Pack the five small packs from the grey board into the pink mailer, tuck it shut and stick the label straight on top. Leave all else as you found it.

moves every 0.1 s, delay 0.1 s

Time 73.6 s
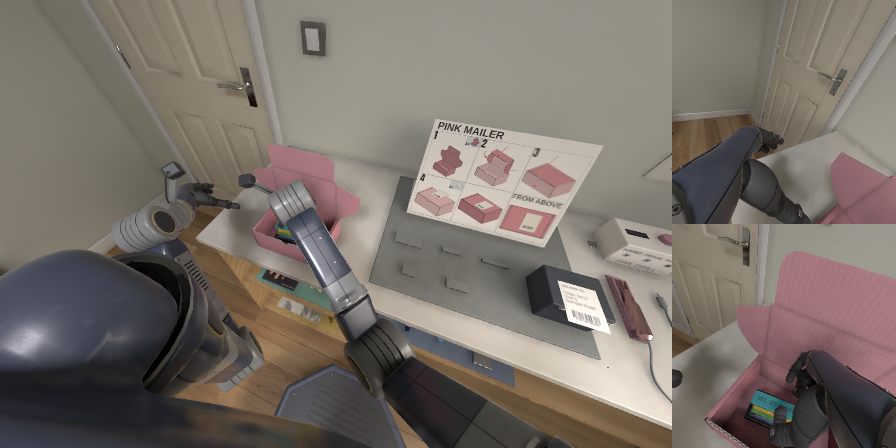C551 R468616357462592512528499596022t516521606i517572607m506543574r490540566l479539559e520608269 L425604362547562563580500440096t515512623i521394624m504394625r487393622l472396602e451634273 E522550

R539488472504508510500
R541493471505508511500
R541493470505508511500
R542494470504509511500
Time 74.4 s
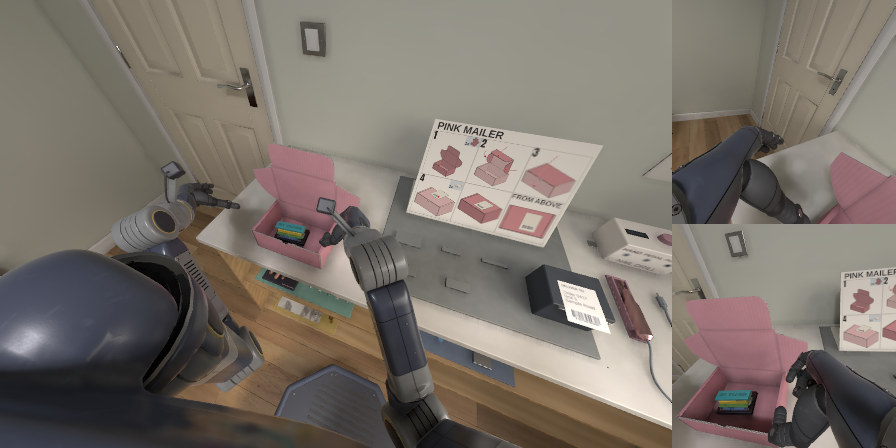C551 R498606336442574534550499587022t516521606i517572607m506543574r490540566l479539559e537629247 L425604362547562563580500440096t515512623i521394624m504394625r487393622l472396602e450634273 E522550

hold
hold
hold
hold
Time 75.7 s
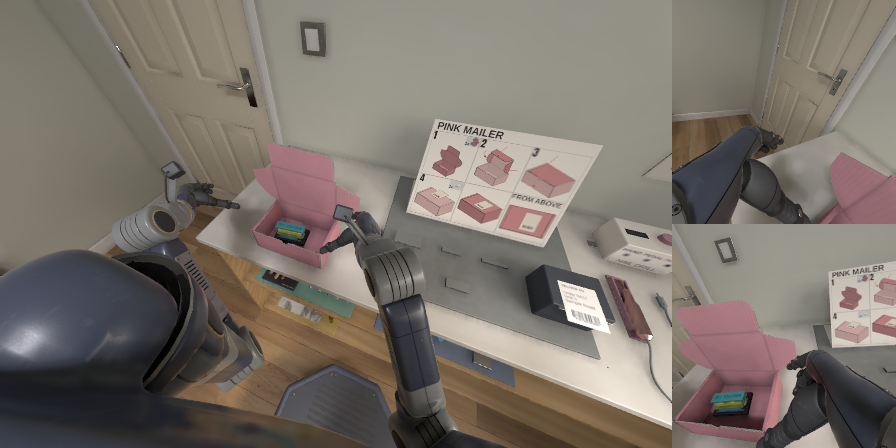C551 R503605333440571537553500585072t516488623i515606624m506543574r490540566l479539559e539630244 L425604362547562563580500440096t515512623i521394624m504394625r487393622l472396602e450634273 E522550

hold
B498505500
B493514500
B488524500
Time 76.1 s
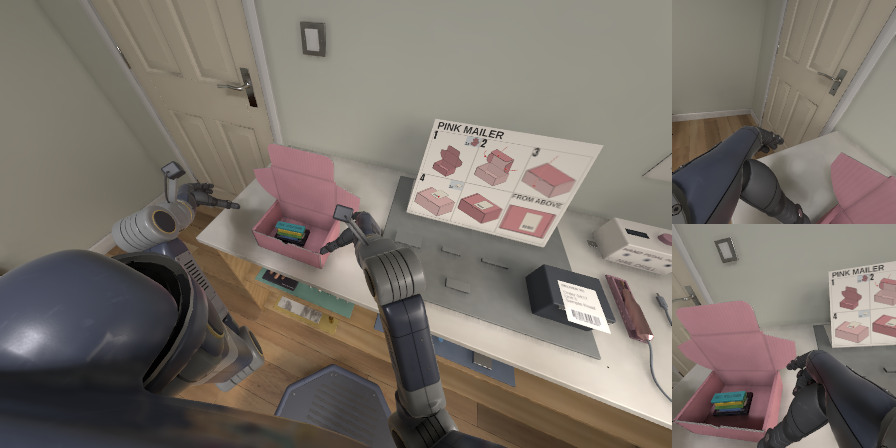C551 R503605333440571537553500585072t515488623i515606624m506543574r490540566l479539559e538630244 L424604362547562563580500440096t515512623i521394624m504394625r487393622l472396602e449634273 E522550

B484533501
B480541501
B477548500
B474553500
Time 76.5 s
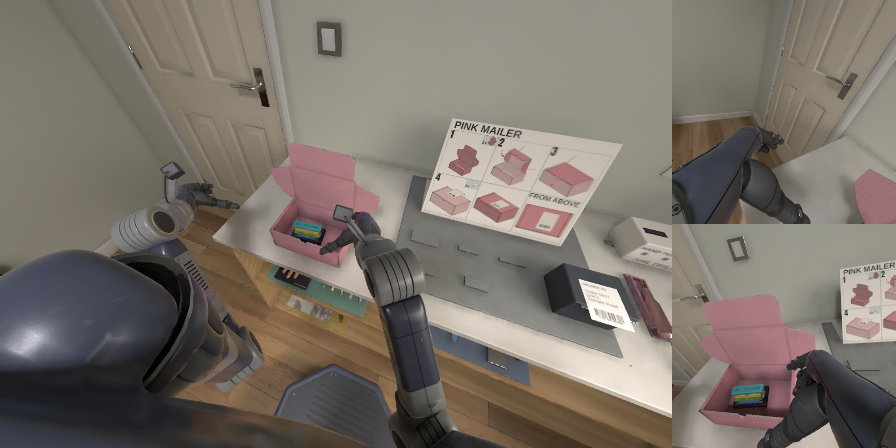C551 R503605332440571537553500585072t515488623i515606624m506543574r490540566l479539559e538630244 L424604362547562563580500440096t515512623i521394624m504394625r487393622l472396602e450634273 E522550

B473556501
B472558501
B472558500
B472556500
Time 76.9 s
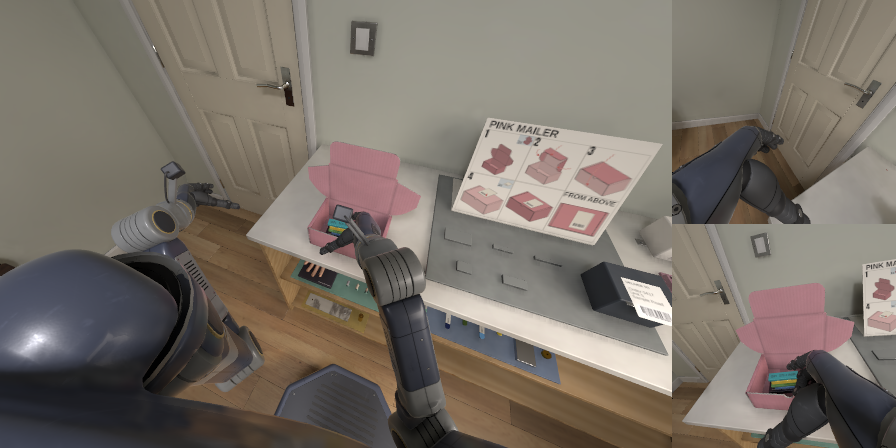C551 R503605333440571537553500585072t515488623i515606624m506543574r490540566l479539559e539630244 L425604362547562563580500440096t515512623i521394624m504394625r487393622l472396602e450634273 E522550

B474553501
B476549501
B479542500
B483534500
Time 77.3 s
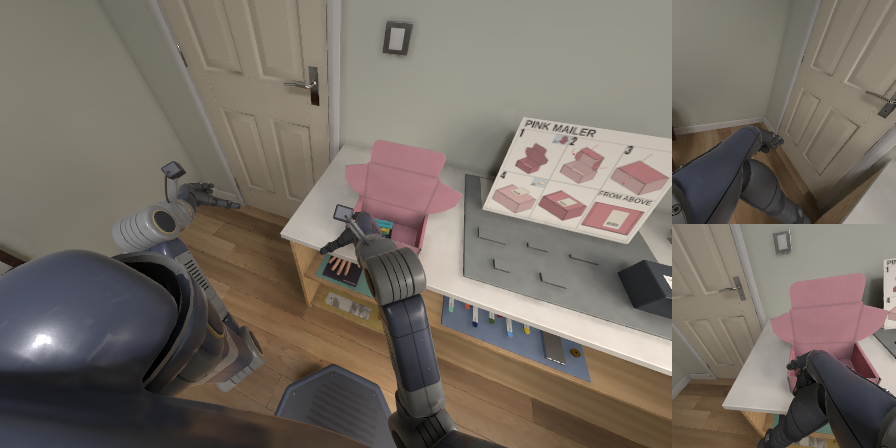C550 R504605333440571537553500585072t515488623i515606624m506543574r490540566l479539559e540630244 L425604362547562563580500440096t515512623i521394624m504394625r487393622l472396602e451634273 E522550

B488526500
B492517500
B496507500
hold
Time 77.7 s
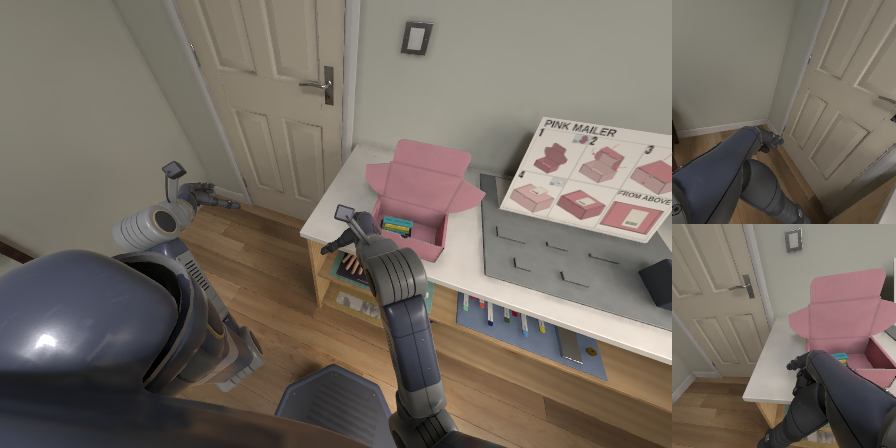C551 R504605333440571537553500585072t515488623i515606624m506543574r490540566l479539559e540630244 L426604362547562563580500440096t515512623i521394624m504394625r487393622l472396602e451634273 E522550

hold
hold
hold
hold
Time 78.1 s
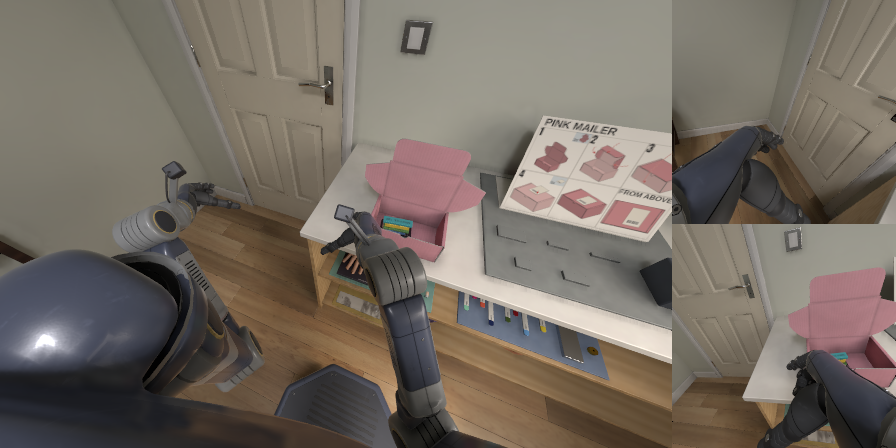C551 R503605333440571537553500585072t515488623i515606624m506543574r490540566l479539559e539630244 L425604362547562563580500440096t515512623i521394624m504394625r487393622l472396602e450634273 E522550

hold
hold
hold
Li499500500m500505500r500501500
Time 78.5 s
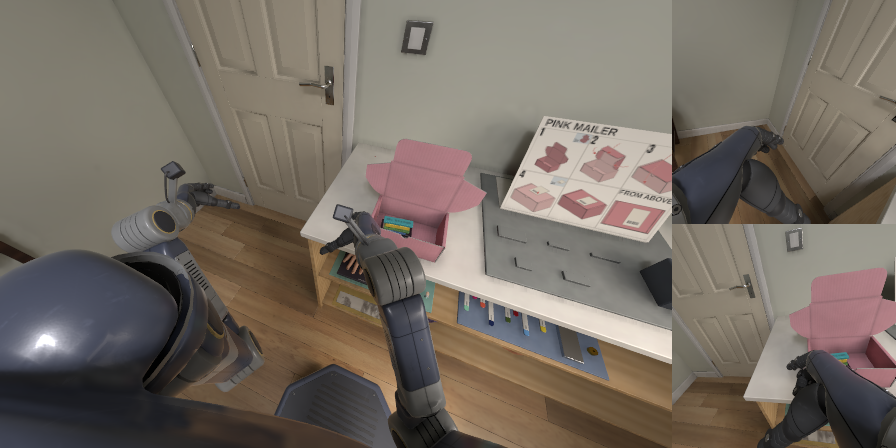C551 R503605333440571537553500585072t515488623i515606624m506543574r490540566l479539559e539630244 L425604362547562563580500440096t515512623i521394624m504394625r487393622l472396602e450634273 E522550

Li497500500m500529496r500519501l500506503
Li496500500m501553476r501549490l503533506
Li495500500m502552460r502562461l507559489
Lm502530456r502542450l507556460
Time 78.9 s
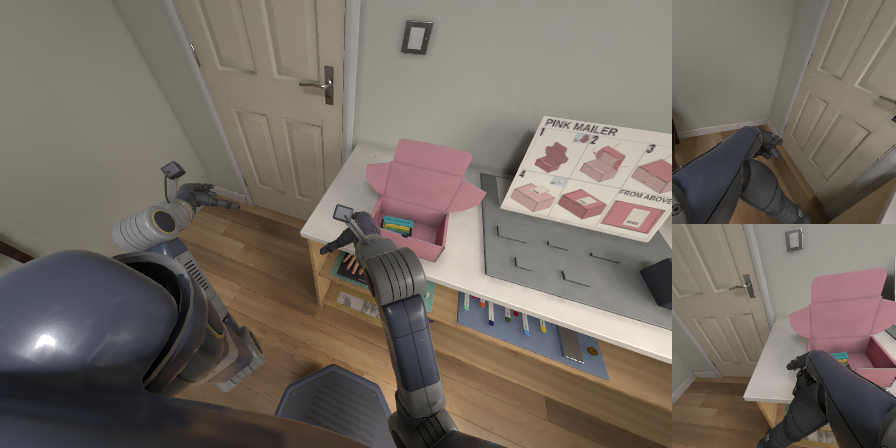C551 R503605333440571537553500585072t515488623i515606624m506543574r490540566l479539559e539630244 L425604362547562563580500440093t515512623i519394624m504414623r488406623l472400605e450634273 E522550

Lr501516459l502528455
Lm500501490l501505472
Lm500500497
Lr501500498l501500498
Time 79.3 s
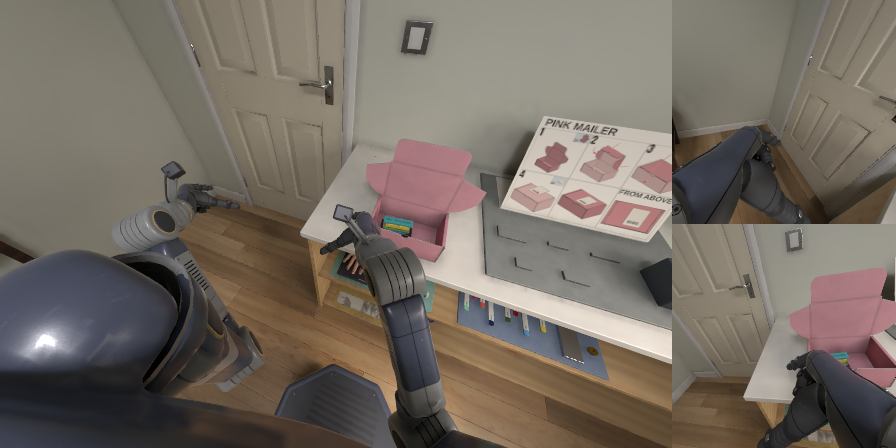C551 R503605333440571537553500585072t515488623i515606624m506543574r490540566l479539559e539630244 L425604362547562563580500440072t515512623i515395624m506456576r490460569l478461564e450634273 E522550

Ll501500498
Lr500499499
L502499501500501500500l500500498
L505500505499503500500
L510501511499507501500
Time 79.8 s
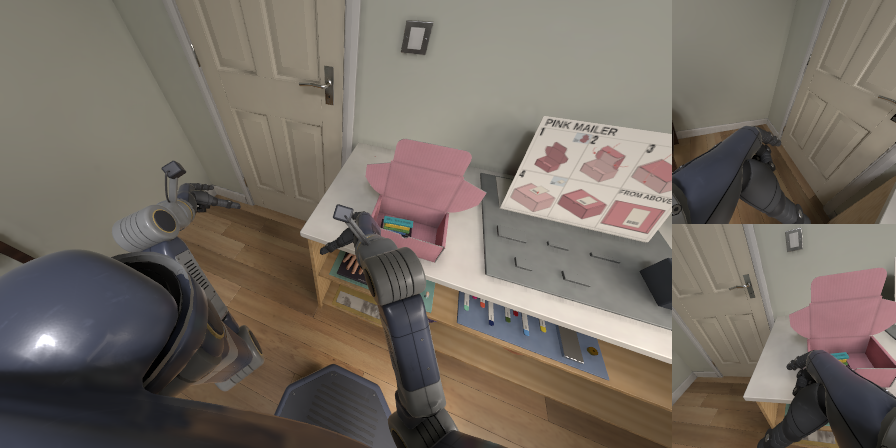C551 R503605333440571537553500585072t515488623i515606624m506543574r490540566l479539559e539630244 L425604363548562562579500439072t515512623i515395624m506456574r490460566l479461560e450634273 E522550

L516501518498511501500e497497517
L523501524498514501500e498495525
L531499528498517501500e500493529
L538497530498519501500e502491532
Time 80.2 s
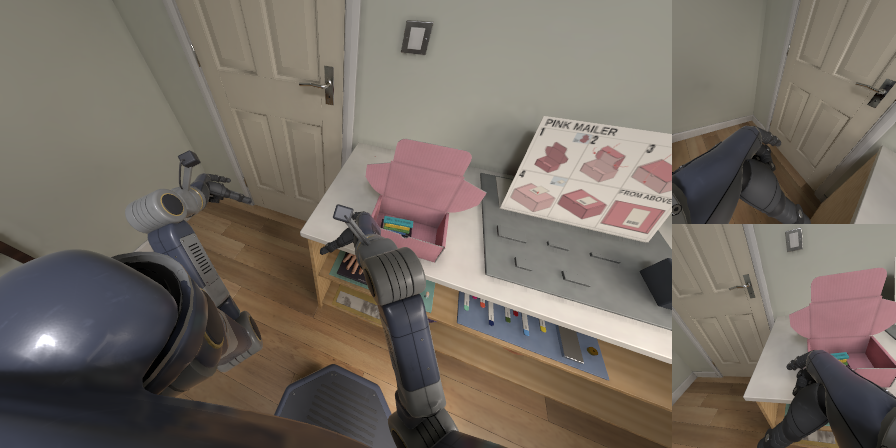C551 R503605333440571537553500585072t515488623i515606624m506543574r490540566l479539559e539630244 L432605370556564553569499428072t515512623i515395624m506456574r490460566l479461560e448632281 E522550

L546494530499521500500e507488535
L555491528500523499500e513486536
L562488525501525499500e518484535
L566487520501525498500e523483533
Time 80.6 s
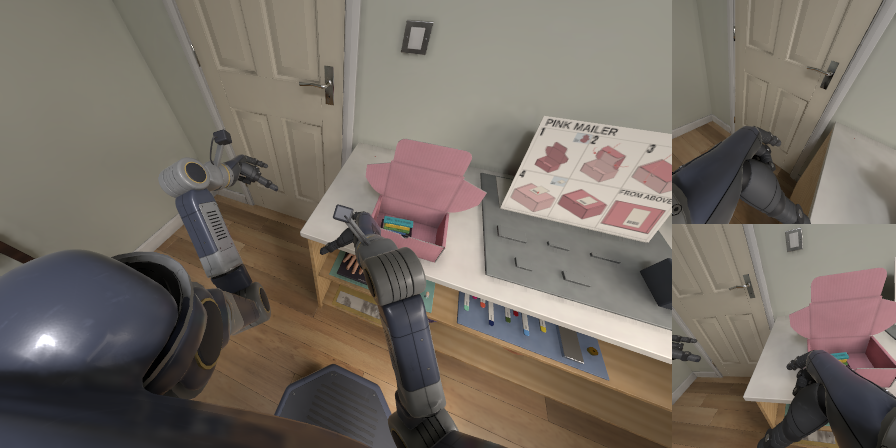C551 R503605333440571537553500585072t515488623i515606624m506543574r490540566l479539559e539630244 L456603384571565527537497407072t515512623i515395624m506456574r490460566l479461560e451627296 E522550

L567485514501524497500e526482529
L565484508502523496500e527482524
L560484502502521496500e527483519
L551486498501518496500e524486514
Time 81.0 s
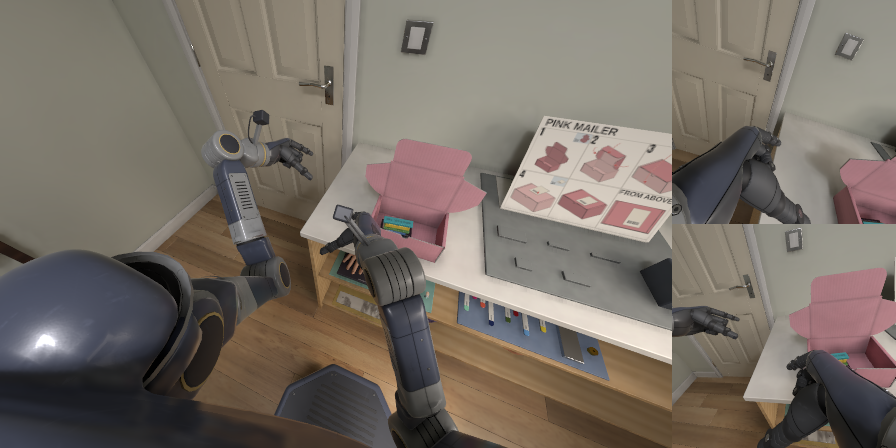C551 R503605332440571537553500585072t515488623i515606624m506543574r490540566l479539559e539630244 L482597389579561503505498400072t515512623i515395624m506456574r490460566l479461560e462619308 E522550

L540488496501514497500e519489509
L526492496501509498500e513493505
L513495497501504499500
hold
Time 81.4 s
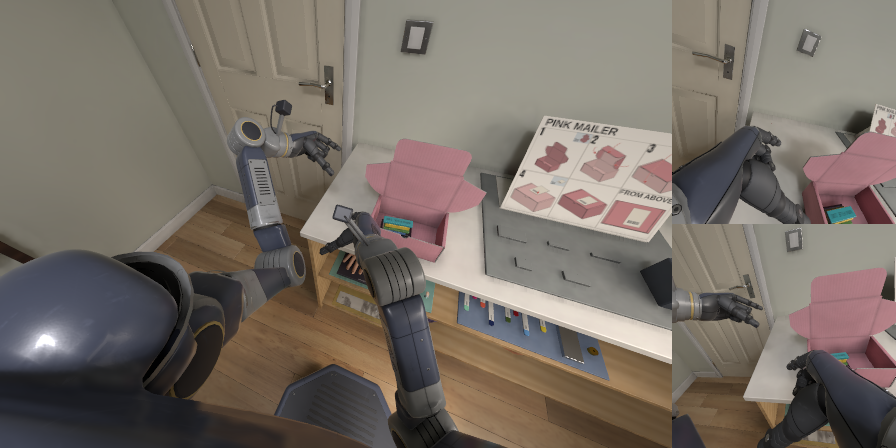C551 R503605332440571537553500585072t515488623i515606624m506543574r490540566l479539559e539630244 L501592388580558485482500402072t515512623i515395624m506456574r490460566l479461560e471614313 E522550

hold
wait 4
L501499498
L501498497
hold
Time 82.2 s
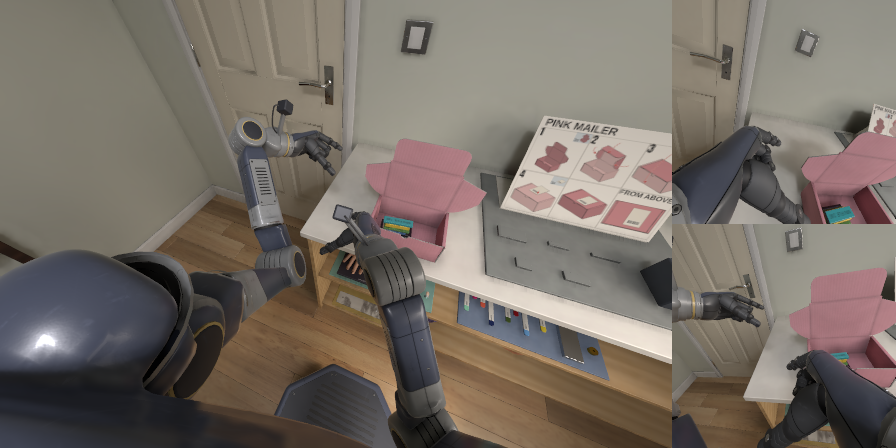C551 R503605332440571537553500585072t515488623i515606624m506543574r490540566l479539559e539630244 L501592388580558485482500402072t515512623i515395624m506456574r490460566l479461560e471614313 E522550

hold
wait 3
R513498500t500508502i500492502 L510504505t500492502i500514502
R527496501501500501500t500511502i500489502 L521510513t500488502i500518502
R540495502501501502500t500515501i500486501 L531514518t500488501i500515501
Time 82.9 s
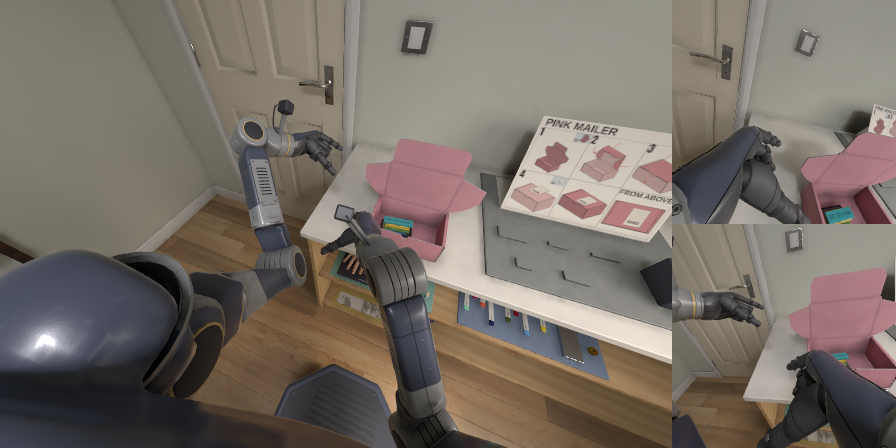C551 R505605333440571537553500585069t515489624i515604624m506543574r490540566l479539559e540630244 L503592389581557485482500402068t515511624i515398625m506456574r490460566l479461560e472614313 E522550

R548494502501501502500t499511500i499488500 L533514519t500490500i500511500
R550494502502500502500t499509499i499490499 L522509512t500491500i500511500
R549494502502500502500t500510500i500489500 Lt500490500i500511500
R549493502501501502500t500511500i500488500 Lt500490500i500511500
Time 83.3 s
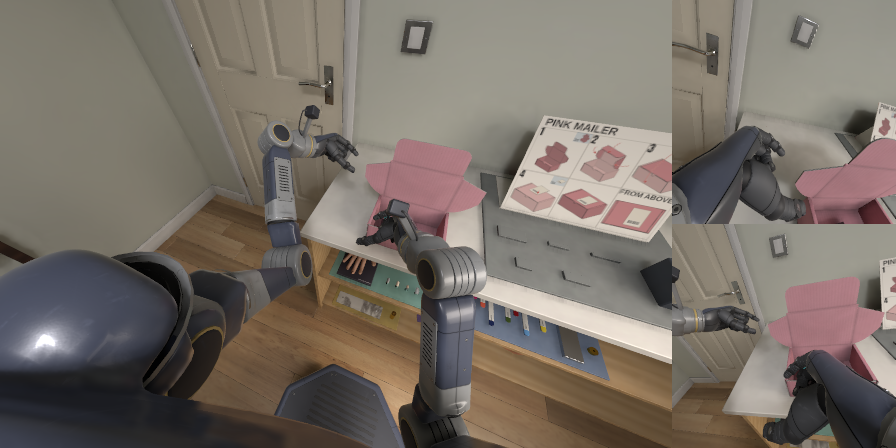C551 R524603334438568539553500585044t515506625i515586625m506543574r490540566l479539559e543631244 L515598396580558485481500402044t515496625i515418626m506456574r490460566l479461560e475612313 E522550

R549493502501501502500t500511500i500488500 Lt500491500i500506500
R549494503t500509500i500495500 Lt500491500i500504500
R550494503501501502500t500498500i500498500 Lt500491500
R550494503502501502500t501502499i501493499m500500499r500500499l500500499 Lt500492498i501512497m500500499r500500499l500500499
